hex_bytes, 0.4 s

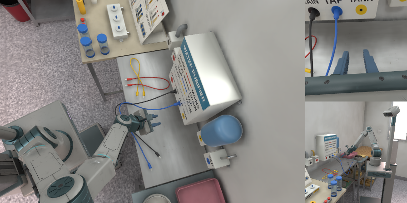R 108 872 208, 72 64 26, 33 1 -94, 30. Base. Camera 1033, 9 94 33, 99 -10 0

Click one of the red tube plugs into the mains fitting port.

8015EE72CACC7C1593B98800800800
